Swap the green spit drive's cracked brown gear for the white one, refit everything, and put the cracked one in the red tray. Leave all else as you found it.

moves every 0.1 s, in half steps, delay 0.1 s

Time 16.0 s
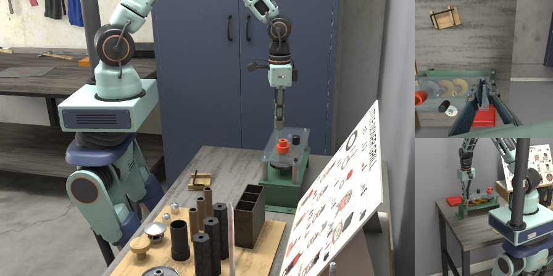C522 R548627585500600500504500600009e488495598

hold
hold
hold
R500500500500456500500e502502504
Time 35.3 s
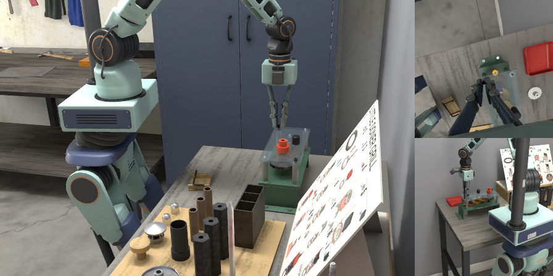C522 R548626585500600500599500483008e488497561

R501494499501398501500
R501492499501396501500
R501492499501396499500
R501492499501396499500
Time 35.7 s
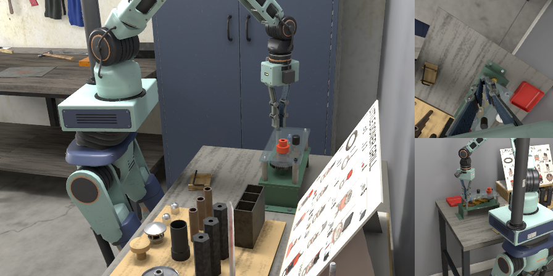C522 R548626585499600500582501557008e489502552

R501492499501396499500
R501492499501396499500
R501494499501396499500
R501500501500396500500e502532463
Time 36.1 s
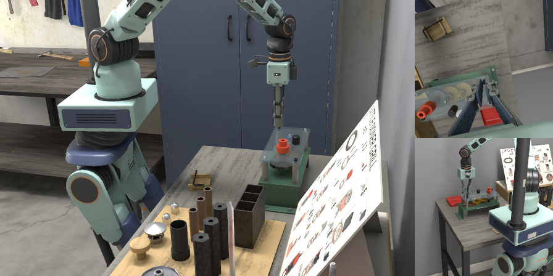C522 R548625585500600500517500599008e488506544

R501502501500404500500
R500500500500440500500
R500498500500478500500
hold
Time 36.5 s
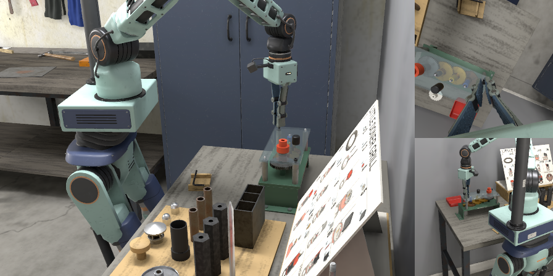C522 R548625585500600500461500592008e488511538

R500498500
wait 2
R500488500
R499476501500504500500
R493466504500516500500
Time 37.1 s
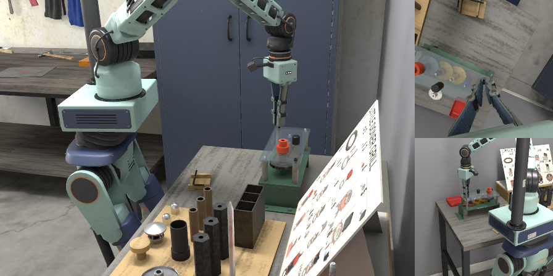C522 R548624585500600500461500592008e488511538

R489462509500534500500
R475474523500560500500
R459490535501582501500
R449502543501594501500
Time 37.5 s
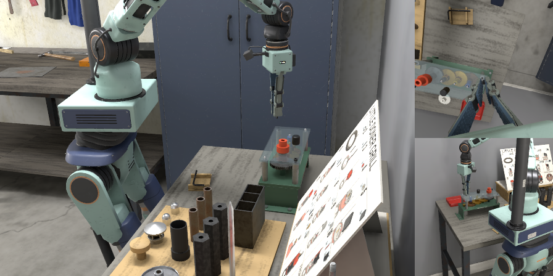C522 R545617587501600500487500599008e484504542

R446508543499600501500
R449516543499602501500
R452524543500602500500e495472555
R453532538500602500500e502480554
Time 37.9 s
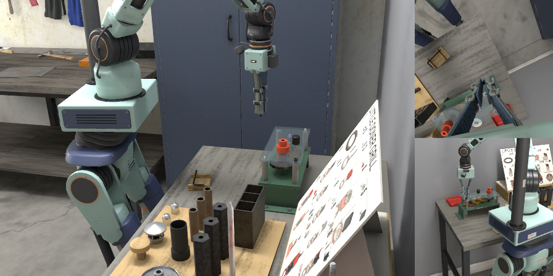C522 R534619597500600499557500582008e480494555

R456540535501602501500e508486559
R463548531501602501500e515494560
R471554522500602500500e522504559
R481558515500602500500
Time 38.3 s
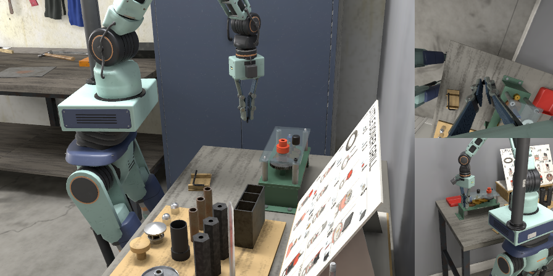C522 R525628605500600500598500519008e482490568

R489562509500602500500
R496566504499602501500
R499570501499602501500
R500566500499598499500
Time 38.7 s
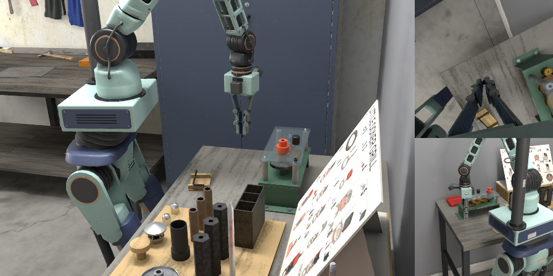C522 R522641607500600500583500445008e489495580

R500562500499588499500
R499546499499556499500
R499532499499524499500
R500522500500508500500
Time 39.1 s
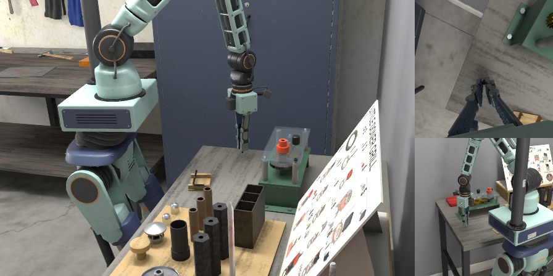C522 R522655607500600500537500407008e497502592

R500518500
R501510501
R499504501501498499510
R499502501501500499505
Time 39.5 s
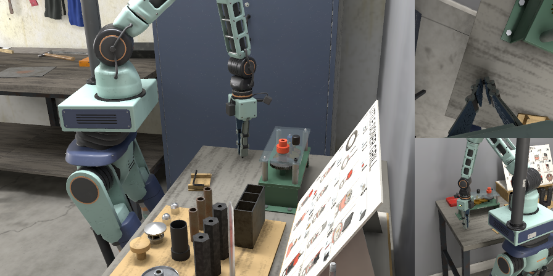C522 R522658607499600500533500406008e499505594

R500502500500500500500
hold
hold
hold
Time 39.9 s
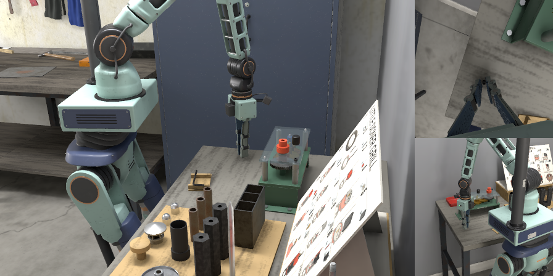C522 R522659607500600500533500406013e500505594

hold
R500486500500510500506
R500470500500526500500
R500446500500548500500
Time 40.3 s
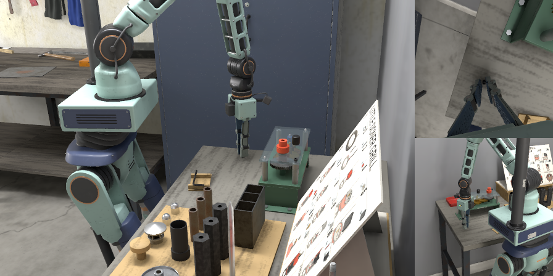C522 R522658607500600500531500405015e499504594

R500424500500568500500
R500410500499580501500
R500406500499584501500
R500402500500586500500
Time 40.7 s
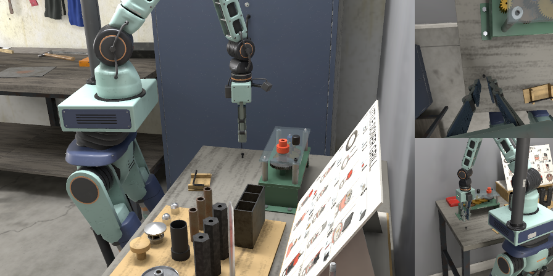C522 R522642607500600500484500401019e487493593

R500404497500586500500
R505414483499586501500
R513428466499588501500
R522454444499594501500
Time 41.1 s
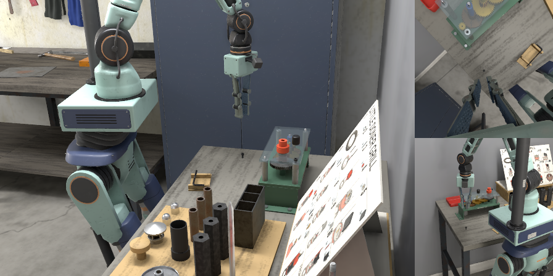C522 R522622606500600500427500431019e470482594

R529476425499598501500
R534492411500596500500
R536500403500594500500
R538502398499594501500
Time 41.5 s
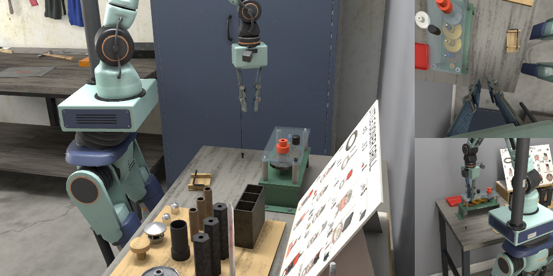C522 R528615591500600500400500496019e468481592

R538502401497592500500e536516482
R538500401497594500500e536518482
R538500398499594499500
R538502401499592499500
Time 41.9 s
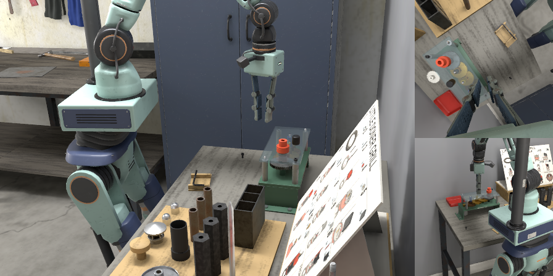C522 R536615569499600501423499563019e476485588

R538500401497594500500
R536500400497594500500
R535500404499592499500
R531500414499582499500
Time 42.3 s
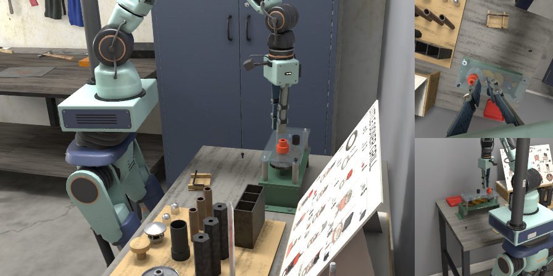C522 R545615547499600501483499599019e487492584

R527502427499572499500
R522512447499562499500
R514520461497552500500
R508524480497540500500
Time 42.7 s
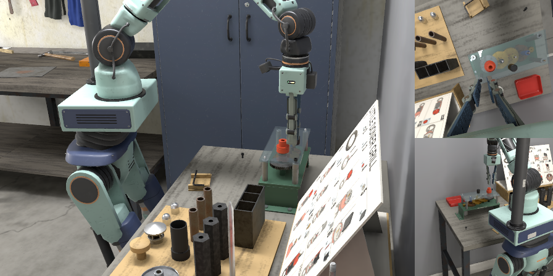C522 R551616531500600501539499592019e496500581

R503524491499530499500
R501516499500516500500e513514512
R500508500500504500500e510512515
hold
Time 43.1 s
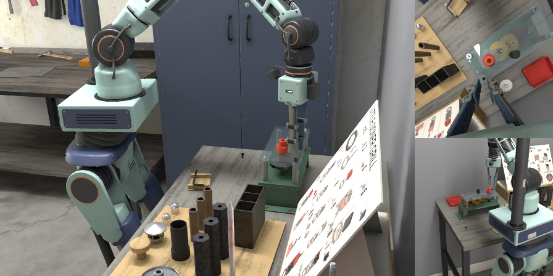C522 R552620528500600501559500581019e500505581

hold
hold
hold
hold
hold
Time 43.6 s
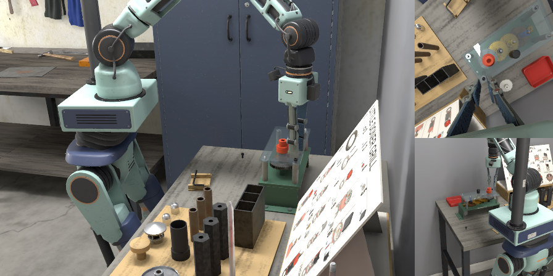C522 R552621528500600500559500581019e500506582

R500512500500506500500
R500524500500512500500
R497530500500516500500
R497524500500514500500e515518511
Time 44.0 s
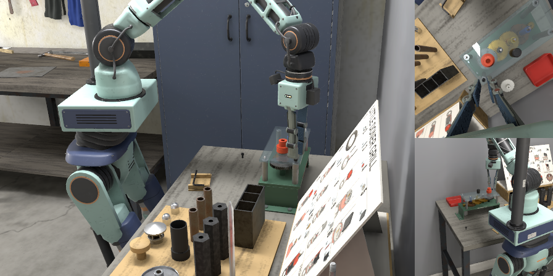C522 R552624528500600500563500577019e502507582

R500514500500508500500e513518515
R501506501500504500480e509510511
R500502500e504504507
R499504499
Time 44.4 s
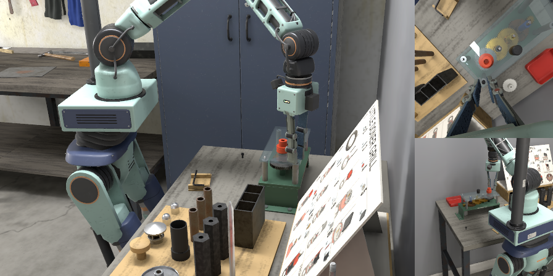C522 R552627528500600500568500573019e504510584

hold
hold
hold
hold
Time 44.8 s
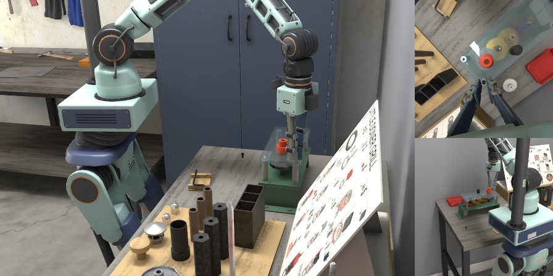C522 R552627528500600501568500573010e504510585

hold
R500502500500454500500
R500502500500410500500
R500502500500396500500
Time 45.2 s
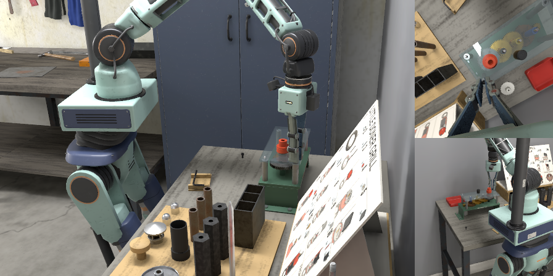C522 R552627528500600500549500587008e504510584

R500502500501394499500
R500502500501392499500
R500502500501394499500
R499502501503394500500
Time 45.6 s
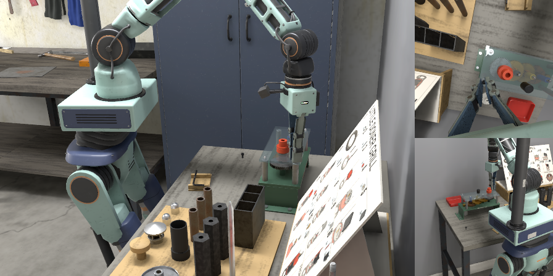C522 R552627528500600500472500596008e501506577

R499502501501394501500
R500502503501394501500
R499502501503394500500
R499502501503396500500
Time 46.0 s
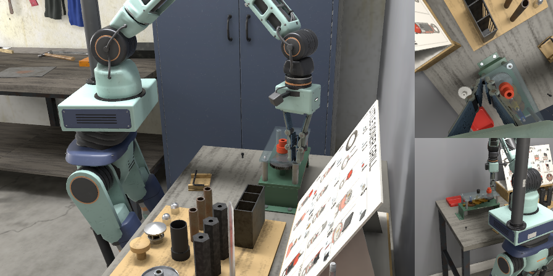C522 R552627528500600499411500546008e497503571

R499502501503394500500
R499502501503394500500
R500502503501394501500
R500500503501394501500
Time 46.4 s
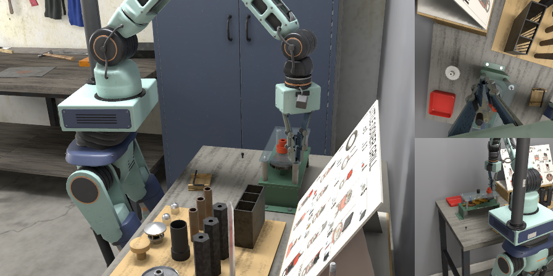C522 R552627528500600500405500469008e494502564

R499500501503396500500
R499500501503394500500
R499500501503394500500
R499500501501396501500
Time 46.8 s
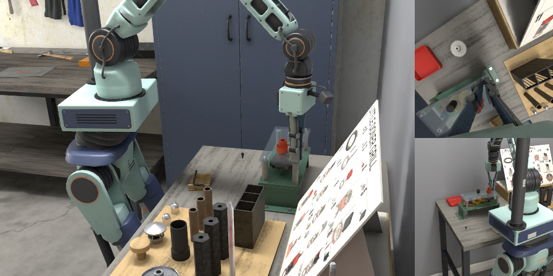C522 R552627528500600500456500410008e491501557

R499500501501394501500
R499500501503392500500
R499500501501394499500
R499500501501396499500
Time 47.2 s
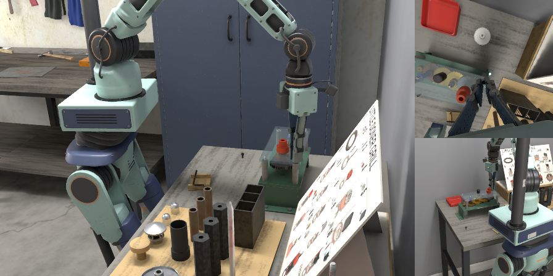C522 R552627528500600500534500406008e488502550

R499500501503394500500
R500500500501394501500
R500500500500394500500
R500500500501396499500
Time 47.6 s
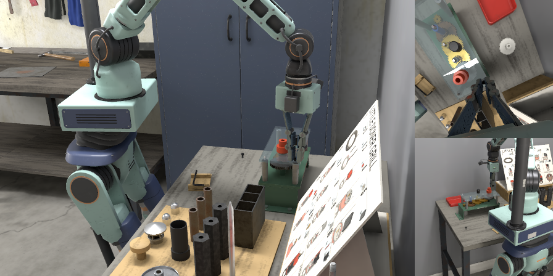C522 R552627528500600500591500459008e484503544

R500500500503396500500
R500500500501394499500
R500500500501394499500
R501500501501394499500
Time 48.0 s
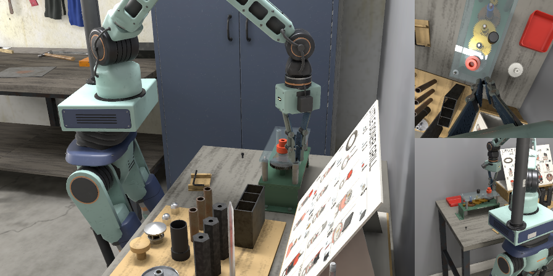C522 R551627528500600500593500537008e481505537

R501500501501402499500
R501500501501440499500
R501500501500478500511
R501500501500496500500
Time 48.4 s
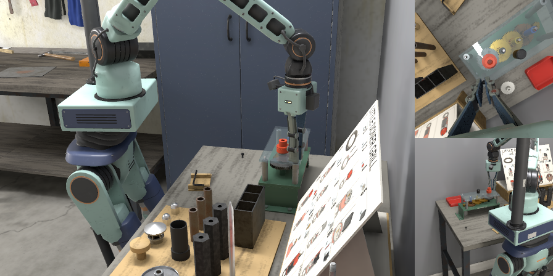C522 R551627528500600500558500581008e479508531

hold
hold
R499500499500508500500
R499500499500546500500
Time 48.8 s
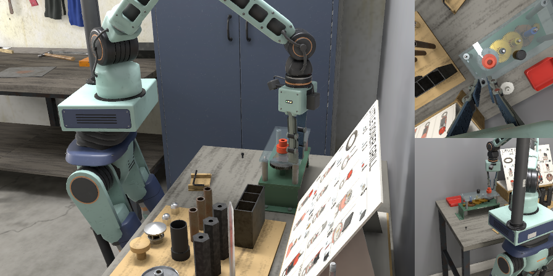C522 R552627528500600500558500581020e479508531

R500500500500586500500e508490518
R501500501500604500500
R500500500500606500500
R500500500500606500500
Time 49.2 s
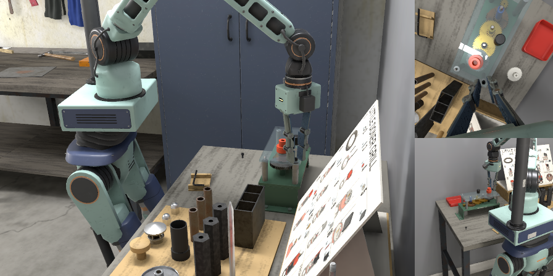C522 R552627528500600500595500532020e480506535

R500500500500608500500
R500500500499606501500
R500500500499606501500
R500500500500606500500
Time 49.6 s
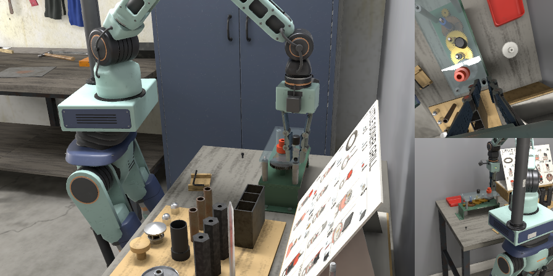C522 R552627528500600500589500454020e484503542

R500500500500606500500
R500502500500606500500
R500502500500608500500
R497502500500608503500
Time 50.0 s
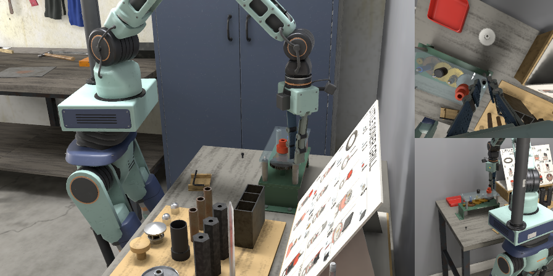C522 R552627528501600500528500404020e487502549

R499502501500608503500
R500502500499606501500
R500502500500606500500
R501502499500606500500
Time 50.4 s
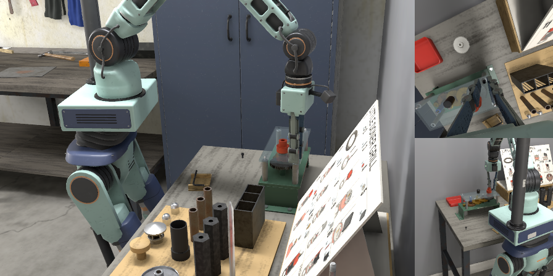C522 R552627528500600500450500414020e490501556

R500502500499606501500
R499502501499606501500
R500502500499608501500
R500502497499608501500
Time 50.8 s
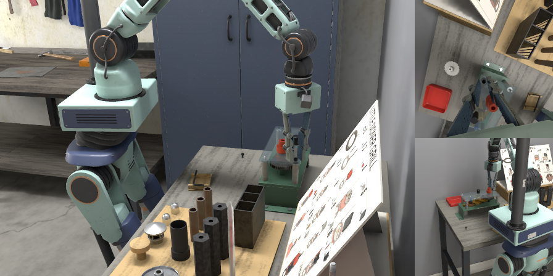C522 R552627528500600501403500477020e494502563

R500502500499606501500
R499502501499606501500
R499502499497606500500
R499502499497606500500
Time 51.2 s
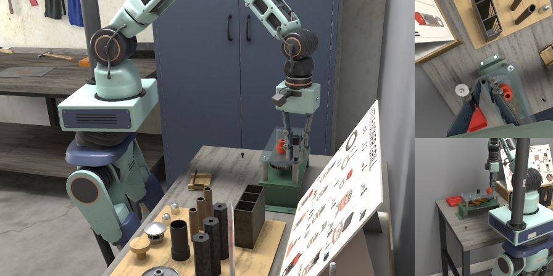C522 R552627528500600501416500554020e497503570

R499502499499606501500
R500502500500608500500
R500502500500608500500
R500502500499606501500
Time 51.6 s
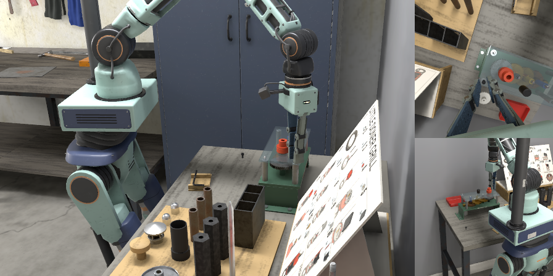C522 R552627528501600500481500598020e500506577

R500502500500606503500
R500502500500608500500e514518524
R500502500500598500500
R500502500499560501500e514518524
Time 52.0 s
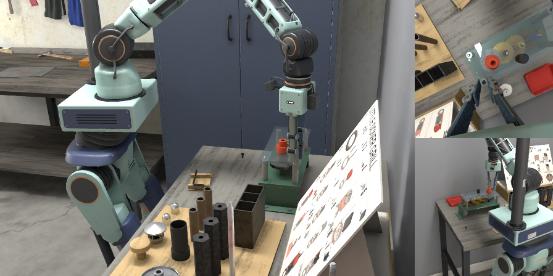C522 R552627528500600500558499582020e503509583

R501502501499522501500
R500502500500504500500
hold
hold
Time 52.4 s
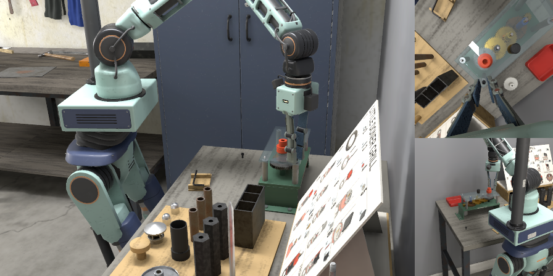C522 R552627528500600500572500570020e505511586

R500502500500498500490
R500502500500498500490
R500502500500500500482
hold
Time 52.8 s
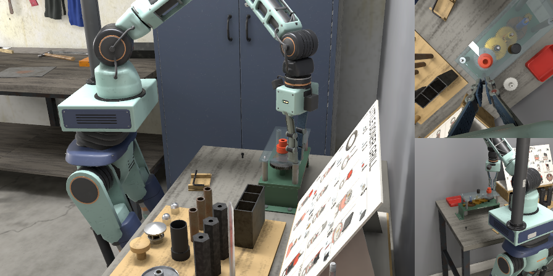C522 R552627528500600500571500570010e505511586

hold
hold
hold
hold
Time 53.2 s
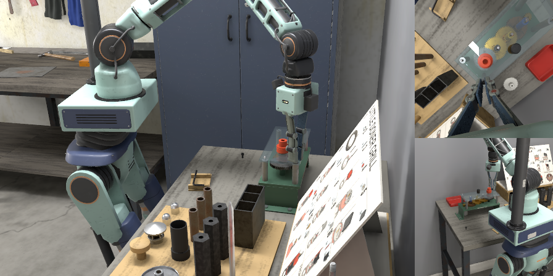C522 R552627528500600500572500570008e505511586

R500500500500454500500
R500500500500410500500
R500500500500394500500
R500500500501394501500
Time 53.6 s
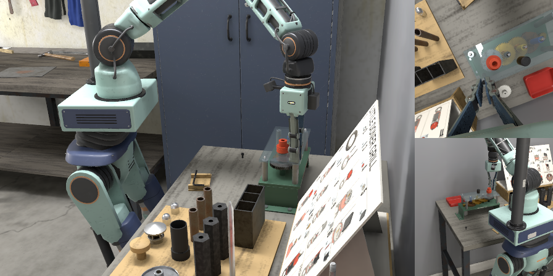C522 R552627528500600500536500593008e504509584

R500500500503394500500
R500500500501394499500
R500500500501392499500
R501500501501394499500
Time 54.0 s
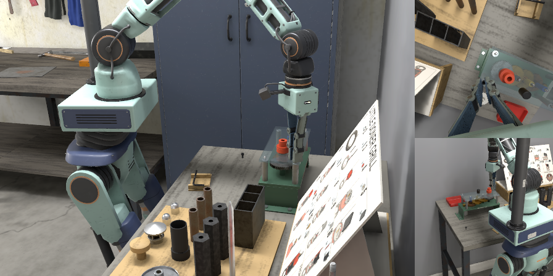C522 R552627528500600500457500590008e500506577

R501500501503394500500
R501500501503394500500
R500500503501394499500
R500500503501392499500
